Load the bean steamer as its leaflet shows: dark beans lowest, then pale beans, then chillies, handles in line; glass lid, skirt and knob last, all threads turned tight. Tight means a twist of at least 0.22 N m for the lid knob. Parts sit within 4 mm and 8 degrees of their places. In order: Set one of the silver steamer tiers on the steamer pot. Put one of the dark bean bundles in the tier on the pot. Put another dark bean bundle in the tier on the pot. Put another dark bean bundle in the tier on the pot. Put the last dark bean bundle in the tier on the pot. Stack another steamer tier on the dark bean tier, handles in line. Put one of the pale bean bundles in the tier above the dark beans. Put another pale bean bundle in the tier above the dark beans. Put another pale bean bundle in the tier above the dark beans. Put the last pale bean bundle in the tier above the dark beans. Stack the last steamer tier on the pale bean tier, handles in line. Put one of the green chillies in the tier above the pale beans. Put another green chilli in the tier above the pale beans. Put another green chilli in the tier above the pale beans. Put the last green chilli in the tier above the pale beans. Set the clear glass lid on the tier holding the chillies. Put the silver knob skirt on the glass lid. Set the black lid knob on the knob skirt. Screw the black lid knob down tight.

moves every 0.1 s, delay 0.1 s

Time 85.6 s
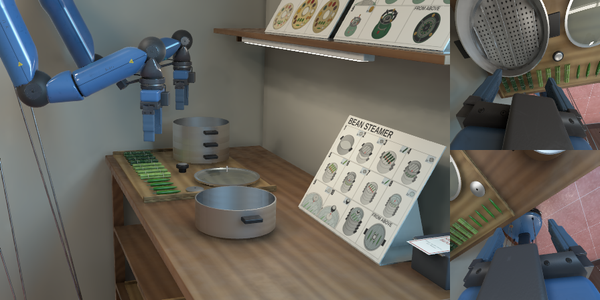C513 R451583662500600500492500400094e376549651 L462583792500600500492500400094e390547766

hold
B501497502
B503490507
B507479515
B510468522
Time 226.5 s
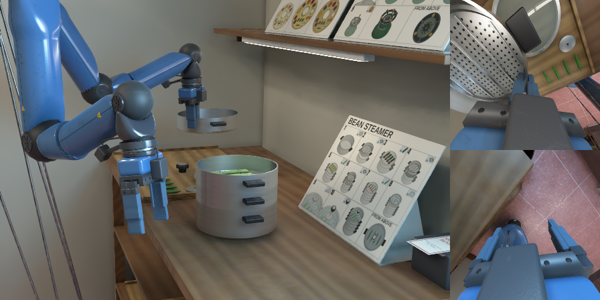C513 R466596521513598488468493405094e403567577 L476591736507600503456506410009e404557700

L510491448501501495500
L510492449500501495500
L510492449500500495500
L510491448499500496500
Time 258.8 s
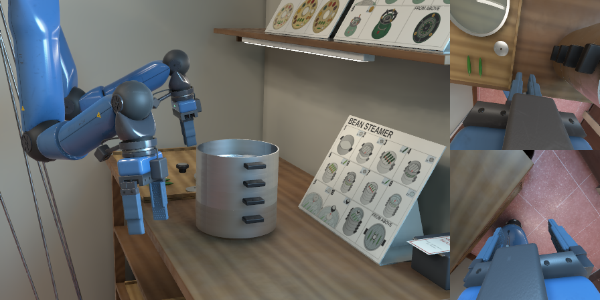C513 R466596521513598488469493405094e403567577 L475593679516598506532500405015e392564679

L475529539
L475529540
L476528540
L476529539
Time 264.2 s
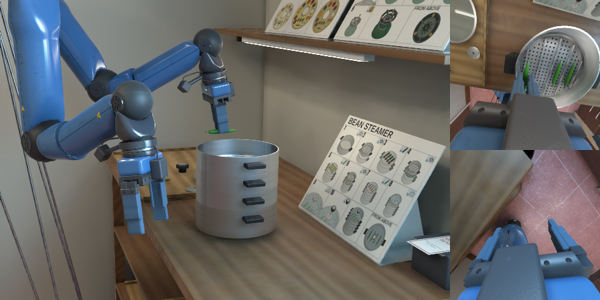C513 R466596521513598488468493405094e403567577 L500576646516598506534500406011e420548664

L514510479
L507510490
hold
hold
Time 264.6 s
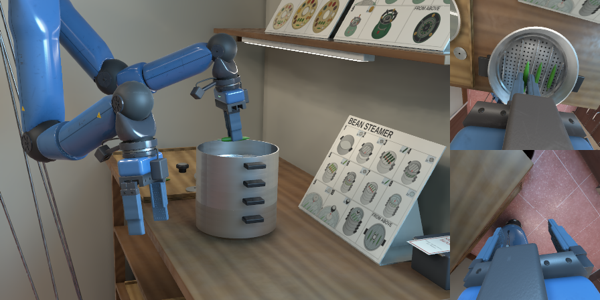C513 R466596521513598488469493405094e403567577 L508579635516599506534501406011e426542659

hold
hold
hold
hold
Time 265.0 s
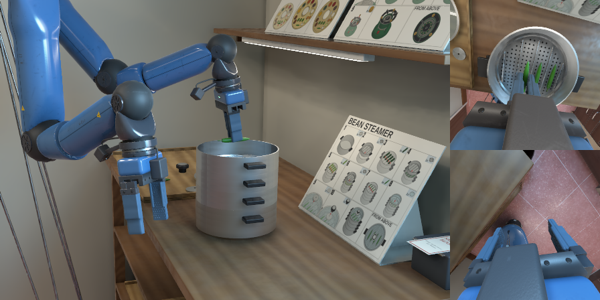C513 R466596521513598488469493405094e403567577 L508579635516598506534500406011e426542659

L500500500
hold
hold
L498509500500501500500
L497519499
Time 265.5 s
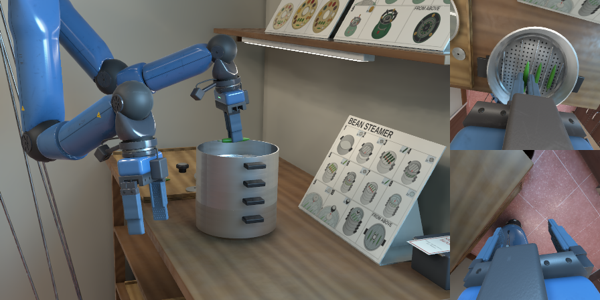C513 R466596521513598488469493405094e403567577 L508579635517598506534500406011e426542659

L497523499
L499523500
L499522501
L499518501
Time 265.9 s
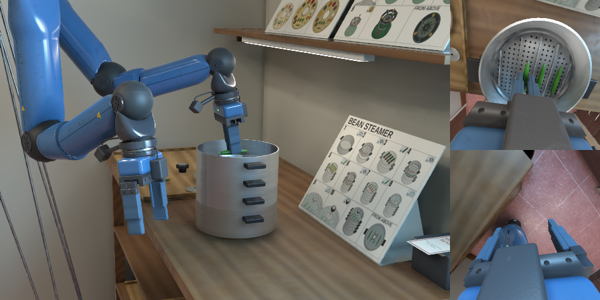C513 R466596521513598488469493405094e403567577 L507588635516598506533500406011e423544659

L500510500
hold
hold
hold
hold
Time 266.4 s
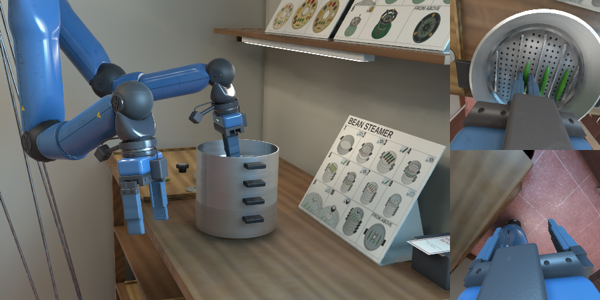C513 R466596521513598488469493405094e403567577 L507593635516598506533500406011e423545660

L500500500500500500504
hold
L500493500
L500483500
L500473500
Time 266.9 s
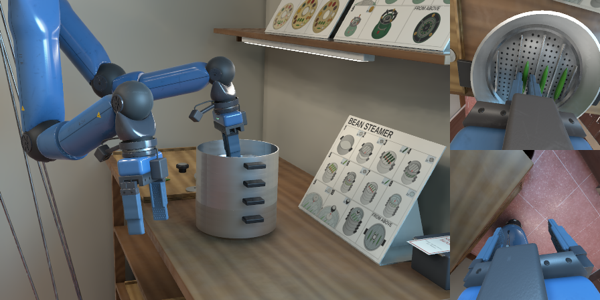C513 R466596521513598488469493405094e403567577 L507590635517598506533500406015e423545660

L499467501
L495469508
L487478520
L479489532
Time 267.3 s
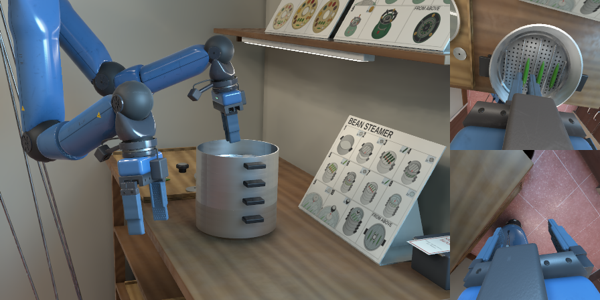C513 R466596521513598488469493405094e403567577 L504577639517598506533500406015e423545661

L474498541
L471507546
L471514546
L472518545
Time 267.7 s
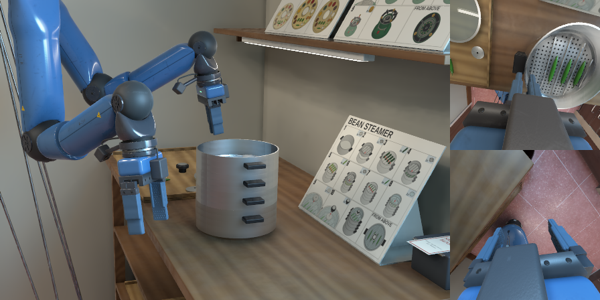C513 R466596521513598488469493405094e403567577 L494579655517598505533499406015e415553668

L472520543500501501500
L472522542
L473523542
L474524543501500500500
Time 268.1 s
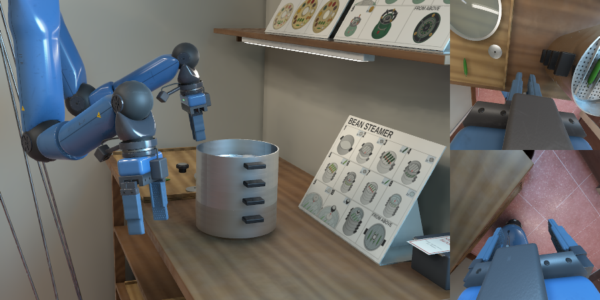C513 R466596521513598488469493405094e403567577 L481588674516599505532499405015e400561677

L473525542
L473525541
L474525541
L474525542
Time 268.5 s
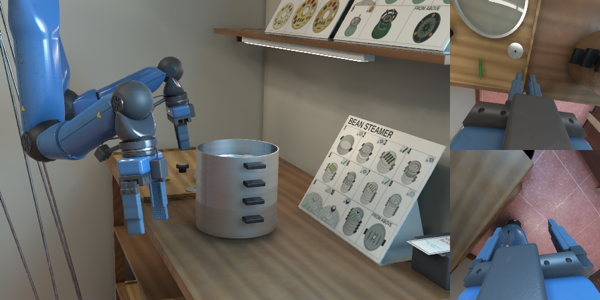C513 R466596521513598488469493405094e403567577 L468600695516599505532500405015e382566683

L474525541
L474525541
L474526541
L476526538
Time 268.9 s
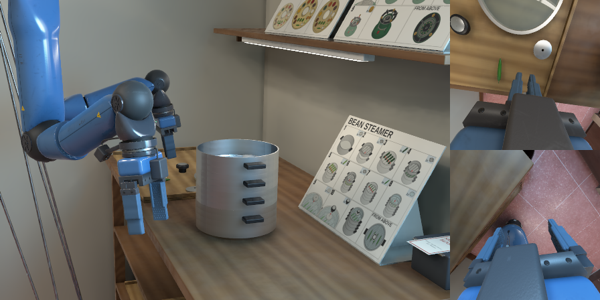C513 R466596521513598488469493405094e403567577 L456612713516599505532500405015e373567683

L479526534
L483524526
L489521516
L495515508
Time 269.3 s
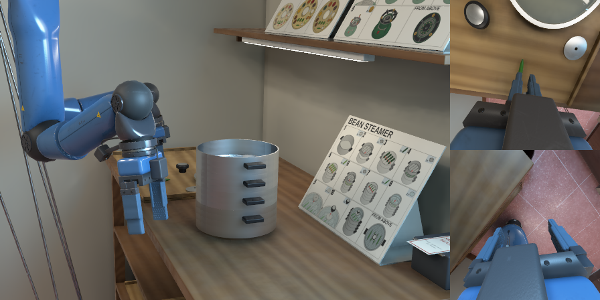C513 R466596521513598488469493405094e403567577 L449621724516599505532500405015e370567682

L498506503
hold
hold
hold
hold
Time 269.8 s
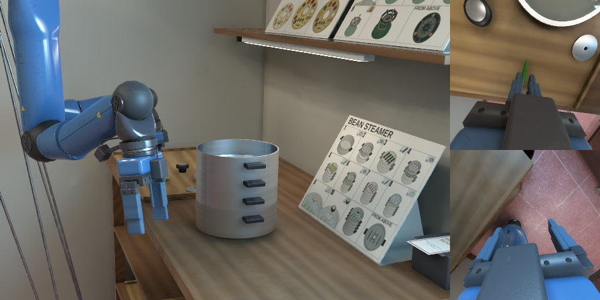C513 R466596521513598488469493405094e403567577 L448624726516599506532500405015e369567682

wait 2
L500508501500500500511
L500517501500499500500
L500519500
L500515500
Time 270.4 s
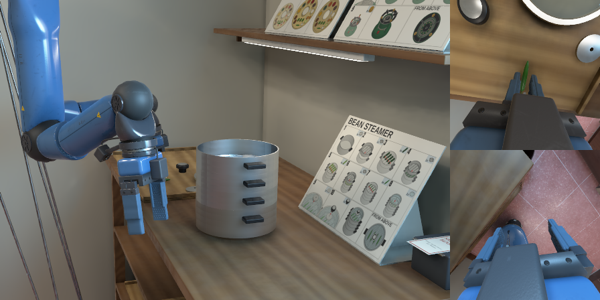C513 R466596521513598488469493405094e403567577 L448629726516599506533500406026e369567682

L500508500
L500503500
hold
hold
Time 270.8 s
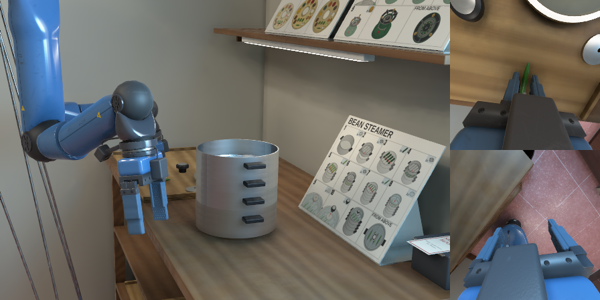C513 R466596521513598488469493405094e403567577 L448632726516599506533500406026e370567683

hold
L500500500500500500484
hold
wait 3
L499499500500500500497
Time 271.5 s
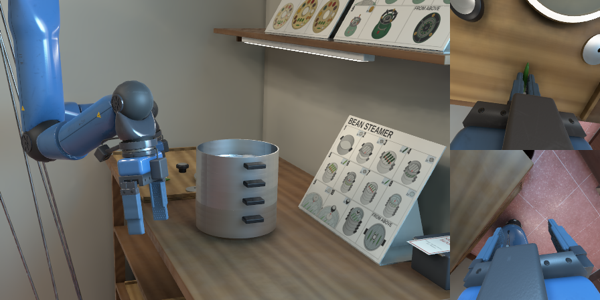C513 R466596521513598488469493405094e403567577 L448632726516599506533500406011e370567683

hold
L500500500
L501494500
L501484499
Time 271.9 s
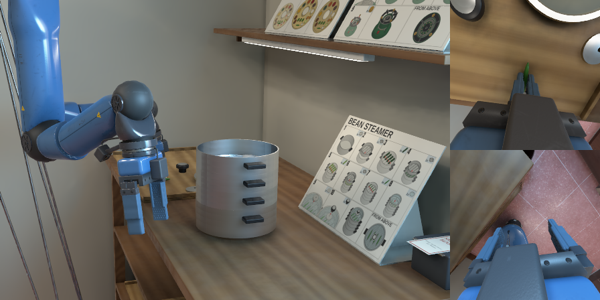C513 R466596521513598488469493405094e403567577 L448632726516599506533500406010e370567682

L503477495
L508475487
L514475480
L518475475
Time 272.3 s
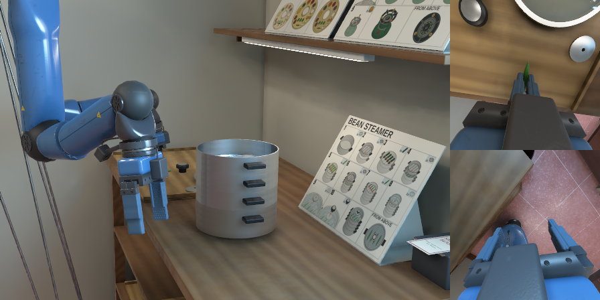C513 R466596521513598488468493405094e403567577 L450623723516598506533500406010e370567682

L521475470
L524475465
L525474463
L525474462
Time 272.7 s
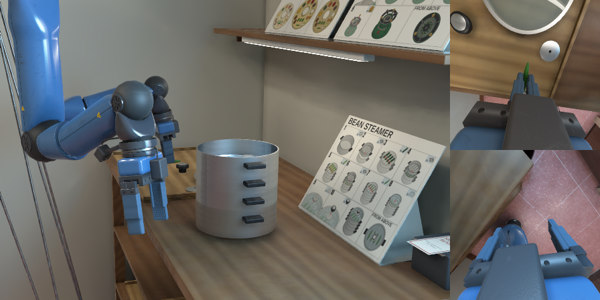C513 R466596521513598488468493405094e403567577 L459612710516598506533501406010e374567683

L526474462
L526474462
L526474462
L526474462
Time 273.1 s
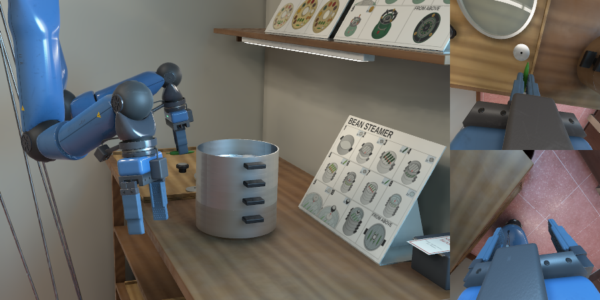C513 R466596521513598488468493405094e403567577 L472599691516598506533501406010e388565682

L526474462
L526474462
L526475461
L526476461
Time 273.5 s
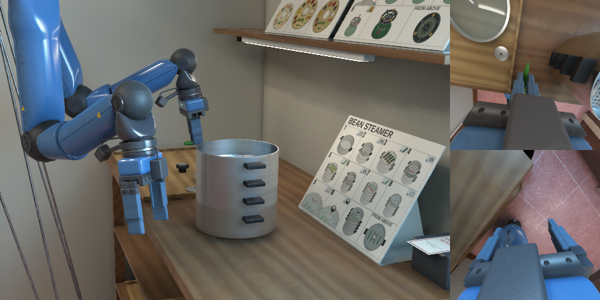C513 R466596521513598488468493405094e403567577 L482589676516598506533501406010e399561678

L526477461
L527478461
L527482460
L526488461
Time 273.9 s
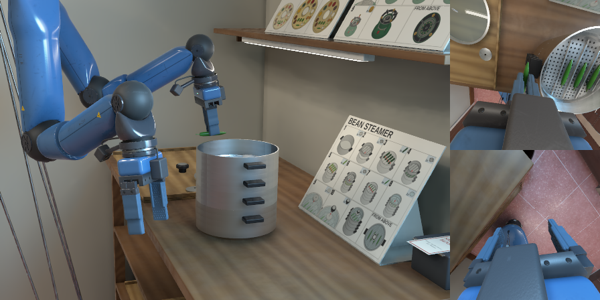C513 R466596521513598488468493405094e403567577 L494579659516599506533501406010e413554671

L521497468
L513507480
L506510491
hold
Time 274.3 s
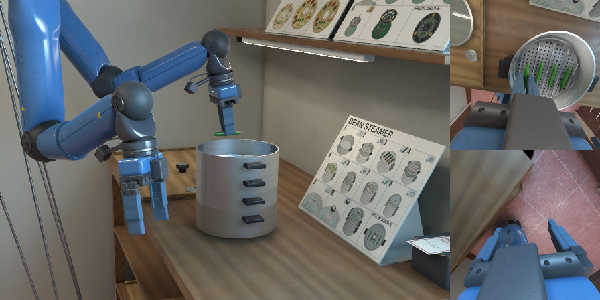C513 R466596521513598488469493405094e403567577 L504578645516599506533501406010e422546664

hold
hold
L500500500
hold
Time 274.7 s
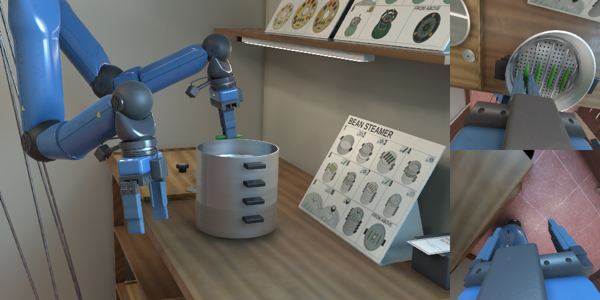C513 R466596521513598488469493405094e403567577 L504579645516599506533500406010e422546664

hold
hold
hold
L499509500
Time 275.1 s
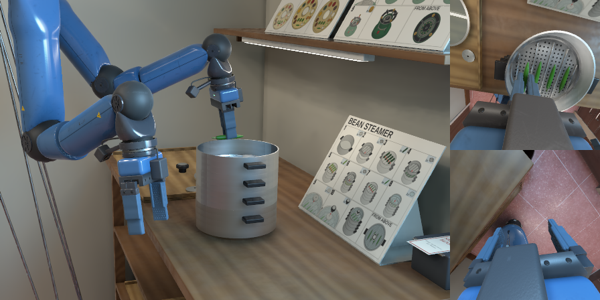C513 R466596521513598488468493405094e403567577 L504579645516599506533500406010e422546664

L499519500
L499523500
L499523500
L499522500
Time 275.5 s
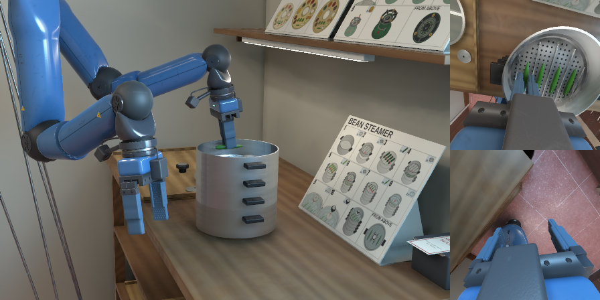C513 R466596521513598488469493405094e403567577 L504587645516599506533500406010e420548664

L499518500
L500510500
hold
hold
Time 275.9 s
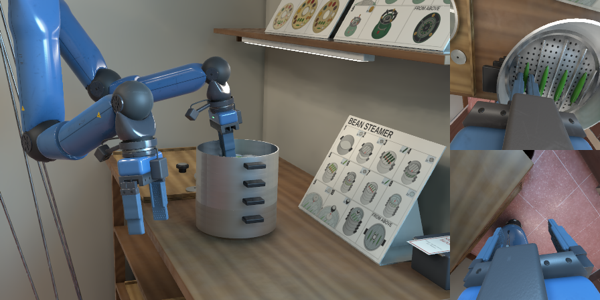C513 R466596521513598488469493405094e403567577 L504593645516599506533500406010e419549665

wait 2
L499500500500500500505
hold
L500499500
hold
L500495500
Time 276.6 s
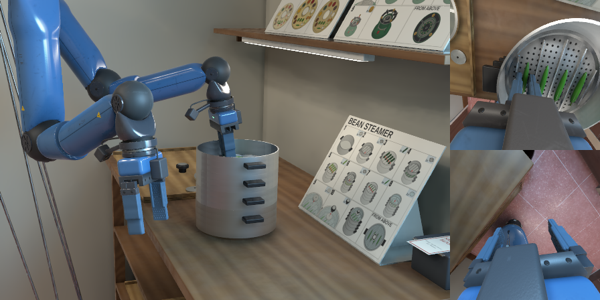C513 R466596521513598488468493405094e403567577 L504593645516599506533500406015e419549665

L500487500
L500479500
L500474500
L500474500
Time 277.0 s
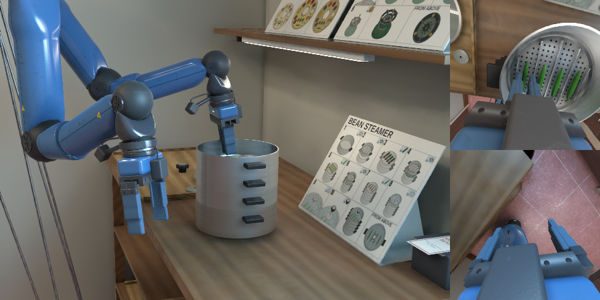C513 R466596521513598488469493405094e403567577 L504587645516598506533500406015e420548664

L500479500
L500486500
hold
hold
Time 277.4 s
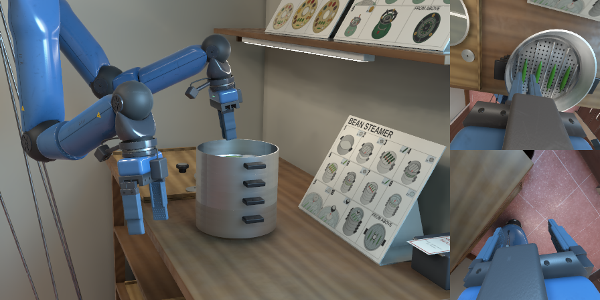C513 R466596521513598488469493405094e403567577 L504579645516598506533500406015e422547664

hold
hold
hold
L499496511500500500511
L499493523
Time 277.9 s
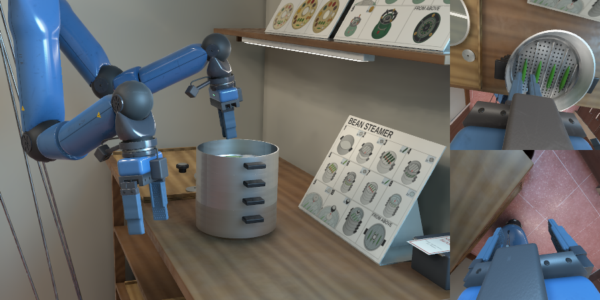C513 R466596521513598488468493405094e403567577 L504579645516599506533500406015e422547664

L499496536
L499501547
L498510551
L499516551
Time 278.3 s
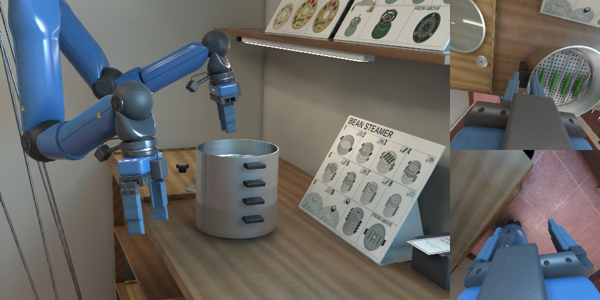C513 R466596521513598488469493405094e403567577 L503578662516599506533500406026e421549670

L499520550
L499522549
L498523549
L499523549
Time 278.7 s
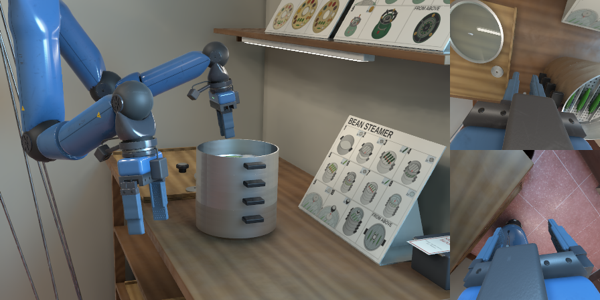C513 R466596521513598488469493405094e403567577 L503587684516599506533500406026e417552680

L498524549
L498523549
L499523549
L499523548
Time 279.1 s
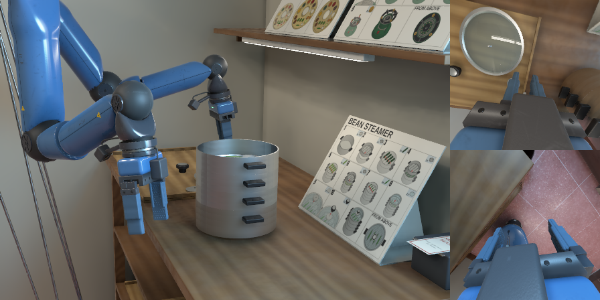C513 R466596521513598488469493405094e403567577 L502598706516599505533500406026e415553688

L499524548
L499524547
L499524542
L499524535
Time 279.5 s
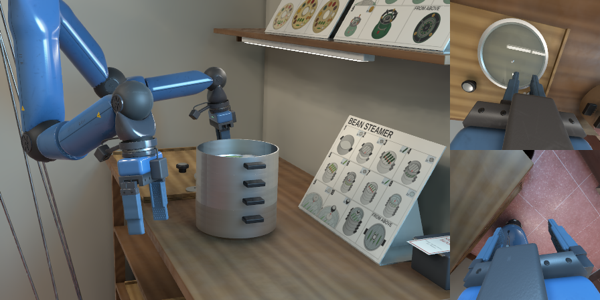C513 R466596521513598488469493405094e403567577 L501609727516599505533500406026e416551697

L499522524
L500517514
L500509506
hold
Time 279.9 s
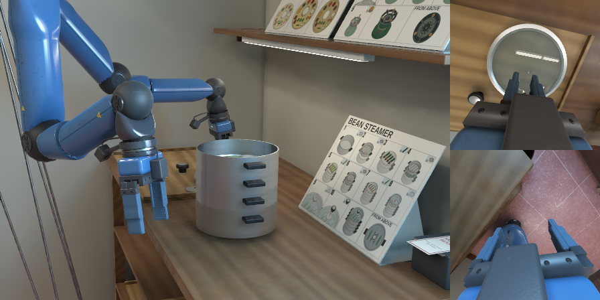C513 R466596521513598488469493405094e403567577 L501618737516599506533500406026e419548703

hold
hold
hold
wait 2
L504507497
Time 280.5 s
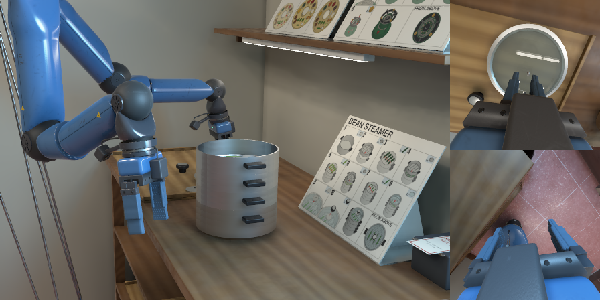C513 R466596521513598488469493405094e403567577 L501618737516599506533500406026e418548703

L506514495
L505517496
L502515499
L500509500
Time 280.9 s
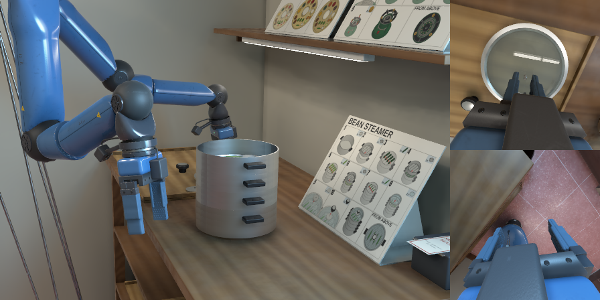C513 R466596521513598488469493405094e403567577 L503624735516599506533500406026e422545703

hold
hold
hold
L500500500
